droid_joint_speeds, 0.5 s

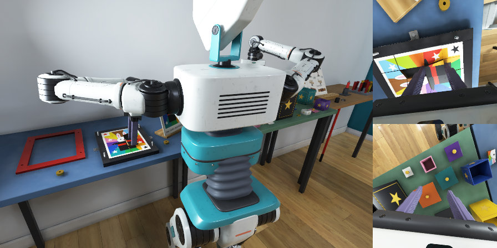R joints 123 64 -107 91 -75 103 -128, 450 -400 1028, 0 0 -100, 43 90 0, 74. L joints 99 68 -106 129 -93 88 -22, 336 297 855, -4 10 -99, -99 -11 3, 57. Torso joints 313. Base. Camera -529 346 1323, 85 -31 -42, -33 -94 3

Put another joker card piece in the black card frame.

[0.00, 0.00, 0.00, 0.00, 0.00, 0.00, 0.00, 0.42, -0.03, 0.15, 0.02, 0.03, 0.00, -0.12, -0.12, 0.60, 0.000, 0.000, 0.000, 0.000]
